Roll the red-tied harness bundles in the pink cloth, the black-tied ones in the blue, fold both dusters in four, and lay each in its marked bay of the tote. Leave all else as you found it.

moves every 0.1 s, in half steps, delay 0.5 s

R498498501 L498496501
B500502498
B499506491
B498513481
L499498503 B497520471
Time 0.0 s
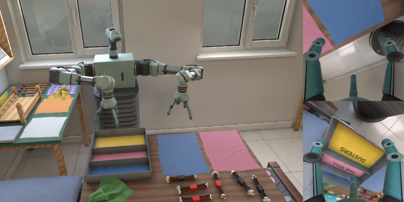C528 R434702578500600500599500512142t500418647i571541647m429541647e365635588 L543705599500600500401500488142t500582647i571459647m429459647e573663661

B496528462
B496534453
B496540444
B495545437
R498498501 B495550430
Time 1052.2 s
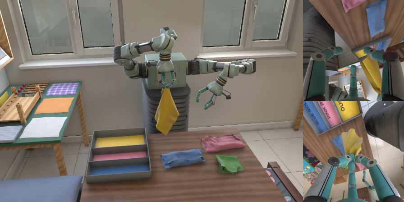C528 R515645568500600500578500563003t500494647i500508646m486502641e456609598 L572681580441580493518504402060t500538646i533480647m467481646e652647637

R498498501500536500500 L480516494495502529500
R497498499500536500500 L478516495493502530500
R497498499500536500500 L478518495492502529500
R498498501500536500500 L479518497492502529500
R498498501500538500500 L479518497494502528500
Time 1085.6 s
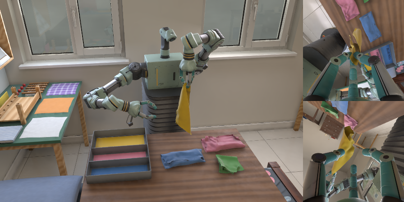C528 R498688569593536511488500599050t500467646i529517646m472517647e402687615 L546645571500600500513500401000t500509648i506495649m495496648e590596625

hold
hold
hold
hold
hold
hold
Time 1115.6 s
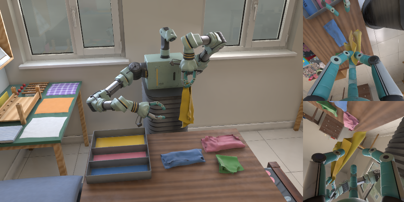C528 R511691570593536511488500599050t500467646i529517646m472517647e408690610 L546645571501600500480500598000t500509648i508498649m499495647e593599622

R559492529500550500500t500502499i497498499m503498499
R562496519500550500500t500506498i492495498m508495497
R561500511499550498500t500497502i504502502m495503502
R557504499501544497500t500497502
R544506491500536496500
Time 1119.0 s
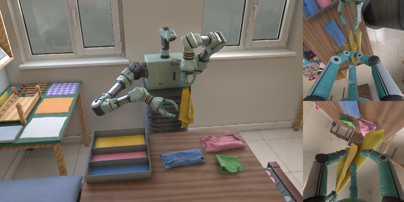C528 R529692574585536461541500591039t500472647i524514647m476514646e415696606 L546645571501600500480500598000t500509648i508498649m499495647e593599622

R528508489
R523508488
R517506489
R510502494
hold
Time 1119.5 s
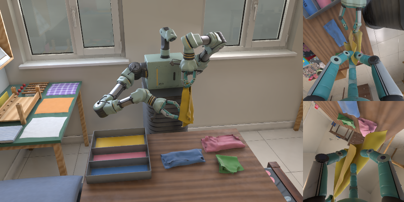C528 R535694572585536461541500591039t500472647i524514647m476514646e421699604 L546645571501600500480500598000t500509648i508498649m499495647e593599622

R503498501
hold
hold
hold
Rt500505500i495497500m504498500
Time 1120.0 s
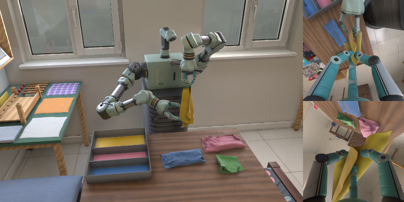C528 R538696570585536461541500591039t500472647i524514647m476514646e424700602 L546645571501600500480500598000t500509648i508498649m499495647e593599622

hold
Rt500505500
Rt500505500i495497500m504498500
Rt500505500i495497500m504498500
Rt500505500i495497500
Rt500505500i495497500m504498500
Rt500505500i495497500m504498500
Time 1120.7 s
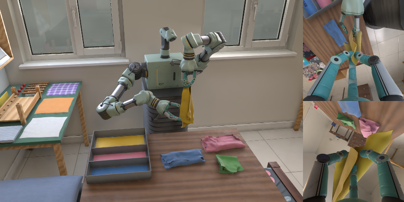C528 R538696570585536461541500591032t500477647i521512647m479512646e424700602 L546645571501600500480500598000t500509648i508498649m499495647e593599622

Rt500505500i495497500m504498500
Rt500505500i495497500m504498500
Rt500505500i495497500m504498500
Rt500505500i495497499m504497500
Rt500505500i495497499m504497500
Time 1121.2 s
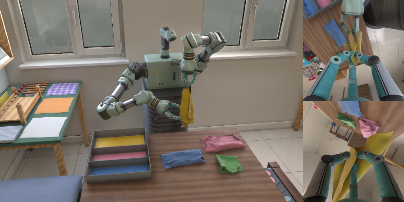C528 R538696570585536461541500591017t500485647i513508647m484509646e424700602 L546645571501600500480500598000t500509648i508498649m499495647e593599622

Rt500506499i494496499m504497500
Rt500507499m504497500
Rt500502498i493495498m505496499
Rt500502498i497497498m506496499
Rm506496499
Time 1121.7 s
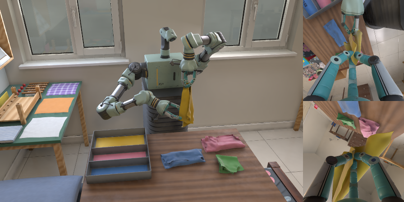C528 R538696570585536461541500591005t500490648i508506648m490507647e424700602 L546645571501600500480500598000t500509648i508498649m499495647e593599622

Rm506496499
Rm506495499
Rt500508496i490493494m509494494
Rt500518490i479486485m520488485
Rt500526483i470481474m529482473
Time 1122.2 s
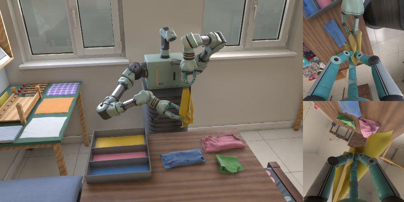C528 R538696570585536461541500591002t500490648i507505649m493505648e424700602 L546645571501600500480500598000t500509648i508498649m499495647e593599622

Rt500528482i468480471m530481471
hold
Rt500527483m530481472
hold
hold
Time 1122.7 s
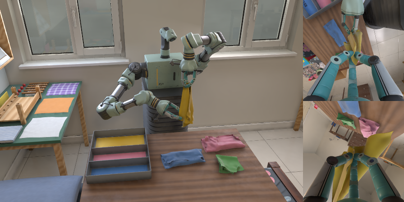C528 R538696570585536461541500591000t500490647i505505648m495504648e424700602 L546645571501600500480500598000t500509648i508498649m499495647e593599622

hold
hold
hold
hold
hold
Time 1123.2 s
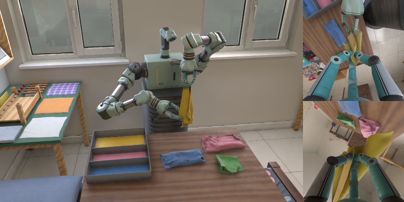C528 R538696570585536461541500591000t500491647i505505648m495504648e424700602 L546645571501600500480500598000t500509648i508498649m499495647e593599622

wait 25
R496498500500496504500 L504500502499502506500
R487496499503492508500 L506502501499502510500
R476494492505488516500 L509508499497500518500
R467492490507484522500 L511510498498500523500
R462488489507480526500 L513514499498500527500
R459488488508478528500 L515514498498500530500
R459486488508476528500 L515516498498500530500e566536496
R461484487508478528500 L515516498496498531500e565538498
R462482489509478530500 L515516498496498531500e565542498
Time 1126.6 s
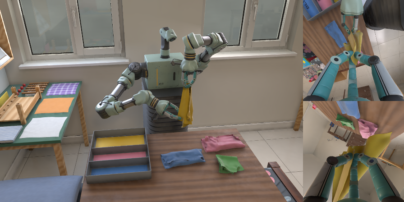C528 R535696569584542466537501593000t500491647i505505648m495504648e421695601 L547646570493600499481500598000t500509648i508498649m499495647e598601622

R464480488508480531500 L515516498496498531500
R464478488506480532500 L515516498496500531500
R465476487504480533500 L517518496497500533500
R465474489504482533500 L515518498497500533500
R466472488504482533500 L515518498497500533500
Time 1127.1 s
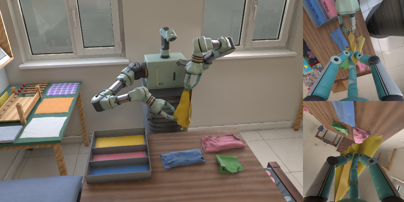C528 R528694567579557480524501597000t500491647i505505648m495504648e417681599 L548649569476597497481498598000t500509648i508498649m499495647e611608621

R469470489504482533500 L515518498497500533500
R472468490504482533500 L515518498496500534500
R472466490503484534500 L517520496496498534500
R475464490501486535500 L516520495496498534500
R475462490498488534500 L516520495497498535500
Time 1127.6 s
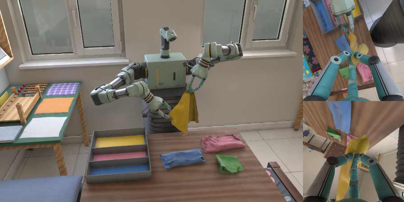C528 R519691564566575493510501600000t500491647i505505648m495504648e419668595 L551653568454589495481496598000t500509648i508498649m499495647e624618622

R476460489497488535500 L514520496497500535500
R479458490497488535500 L514522496497500535500
R485456491498488537500 L514522496497500535500
R490454492498490537500 L514522496495500537500
R496452493498492537500 L516522495495498537500
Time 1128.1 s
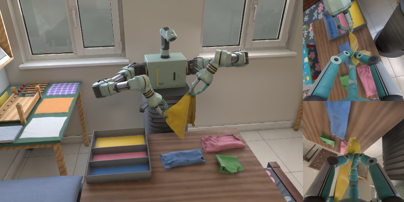C528 R513685562548588501499500600000t500491647i505504648m495504648e425654592 L553656567436576492481494598000t500509648i508498649m499495647e634631623

R498452494498494537500 L516522495495498537500
R501450494498496537500 L514522496497498535500
R503450493497496535500 L514522496497500535500
R503450493497496535500 L514522496497500535500
R503456493496496531500 L511520498496500531500
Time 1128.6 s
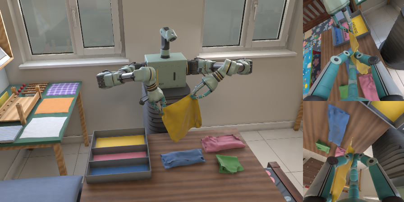C528 R510678560528596502492501600000t500491647i505504648m495504648e434639590 L555660565421561491483492598000t500509648i508498649m499495647e643645626

R502464496497498525500 L508514497497498525500
R500476500 L504508500
R498486501498500508500 L500502500498500508500
hold
hold
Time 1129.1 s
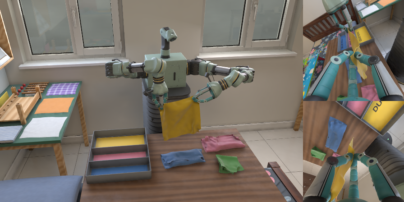C528 R510669558502600500488500599000t500491647i505504648m495504648e448623592 L558665564408538489484491598000t500509648i508498649m499495647e647659629

hold
hold
hold
hold
R495498503 L492498503
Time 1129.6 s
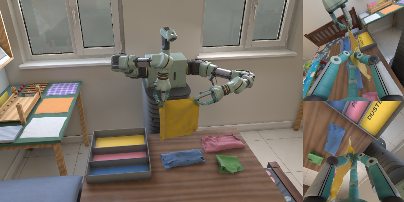C528 R510666558495600500488500599000t500491647i505504648m495504648e452619593 L559666563406531488485491598000t500509648i508498649m499495647e648663630

R494498502
hold
hold
hold
hold
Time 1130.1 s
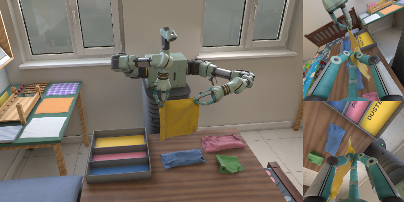C528 R510666557495600499488500599000t500491647i505504648m495504648e453619593 L559666563406531488485491598000t500509648i508498649m498495647e648663630

hold
hold
hold
hold
hold
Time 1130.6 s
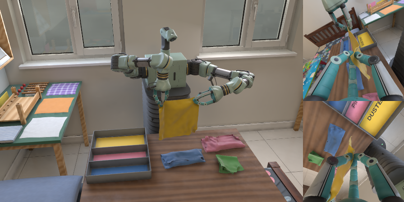C528 R509666557495600499488500599000t500491647i505504648m495504648e452619593 L558666563406531488485491598000t500509648i508498649m498495647e648663630

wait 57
Ri469481472
hold
hold
hold
R498504497 L500504496
R498512489 L500514488e491504489
R500524481 L500530478e486508483
R501534476 L500540474e485518484
R500542478 L501548476e485526484
R501542483 L501548480e487530487
R501542490 L500550486e490528492
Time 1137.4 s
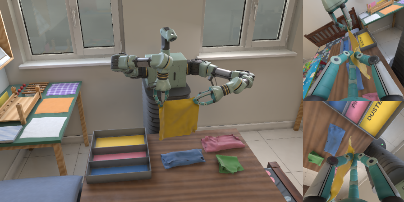C528 R509666557495600499488500599000t500491647i505504648m495504648e452620593 L558667563406531488485491598000t500509648i508498649m499495647e648664630

R498544494 L499550491
R497542499 L498548497
R497544502 L498548504
R495544515 L497548514
R495544525 L496546527
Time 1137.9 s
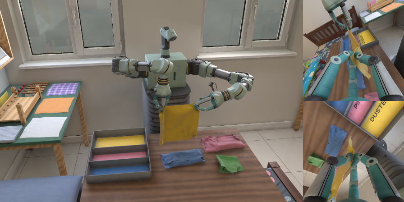C528 R510674552495600500488500599000t500491647i505504648m495504648e453624590 L559676558406531488485491598000t500509648i508498649m499495647e646667628

R494542535 L494540535
R494538542 L494536542
R493534545 L493534545
R492532548 L494532546
R492532548 L492532548
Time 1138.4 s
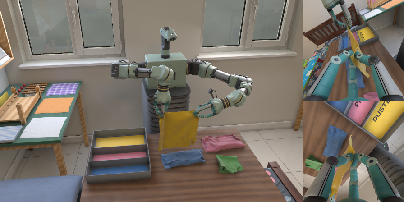C528 R510682553495600499488500599000t500491647i505504648m495504648e451630588 L559685558406531488485491598000t500509648i508498649m499495647e646673629

R494534546 L494532546
R493534545 L494534546
R493534545 L493534545
R493534545 L493534545
R493536545 L492534543
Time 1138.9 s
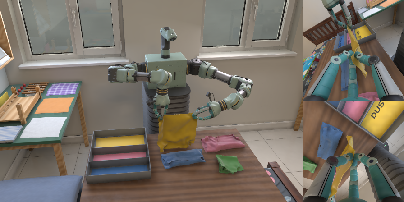C528 R509690561495600499488500599000t500491647i505504648m495504648e446635588 L558693567406531488484491598000t500509648i508498649m499495647e650677634

R494538542 L492536543
R494538542 L492536543
R494538542 L494538542
R494538542 L494538542
R494536542 L494538542
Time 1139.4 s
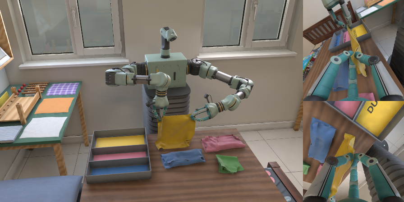C528 R508697569495600499488500599000t500491647i505504648m495504648e442640587 L557699574406531488485491598000t500509648i508498649m499495647e653680640

R494536539 L494536539
R496532534 L496532534
R496526527 L496526527
R496516517
L498506511
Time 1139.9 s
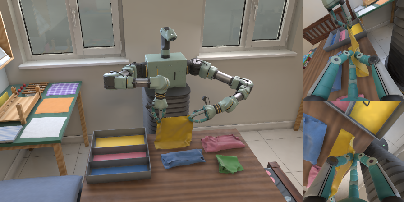C528 R507705577495600499488500599000t500491647i505504648m495504648e440645587 L556707582406531488485491598000t500509648i508498649m498495647e655684645

hold
hold
hold
hold
hold
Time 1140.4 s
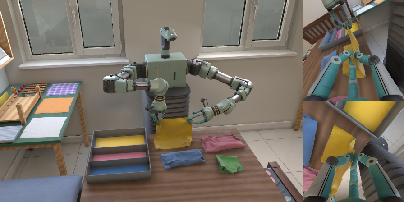C528 R506710582495600499488500599000t500491647i505504648m495504648e439649586 L555713587406531488485491598000t500509648i508498649m499495647e655686648

hold
hold
hold
hold
hold
hold
hold
hold
hold
hold
hold
hold
hold
hold
hold
L498498501
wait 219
L498498501502500499500
R498500497501500502500 L498500497506498498500
R499504491504500502500 L497502492511496498500
R500510481508500505500 L498508485519492497500
R500514474510500505500 L498512478526490495500
R501518468513502509500 L500514474530488495500
R501518468513502509500 L499514472532488494500
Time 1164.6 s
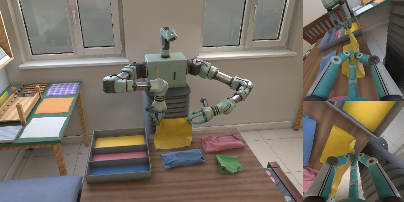C528 R506710582495600499488500599000t500491647i505504647m495504648e439649586 L555713588406532488485490598000t500509648i508498649m499495647e656686648

R501518468513502509500 L500514474533486493500
R501518471513502509500 L498516475533486493500
R499518472514502507500 L498516478532486491500
R500520474514502507500 L497516481531484489500
R501520476514502507500 L498514482530484488500
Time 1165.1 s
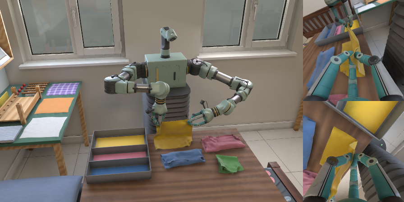C528 R506713577491599506489493599000t500491647i505504647m495504648e443650585 L555716583407536488478475594000t500509648i508498649m498495647e654685645

R499520477512502507500 L496514483529484486500
R499520479512502507500 L498514485529484486500
R499520479512502507500 L498516485531482485500
R499520479513502509500 L496514486531482485500
R500520481514502507500 L496516486530482483500
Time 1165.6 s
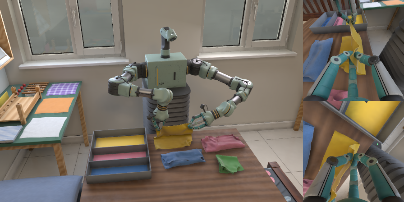C528 R507717572485598516490482598000t500491647i505504647m495504648e448651583 L555719579411544488467457584000t500509648i508498649m498495647e652682639

R498520482514502507500 L496516486528484484500
R498522482513502506500 L496516486528484484500
R498522482510502505500 L495516484528482484500
R498522482510502505500 L495516484527480483500
R498524482511502502500 L495518484527480483500
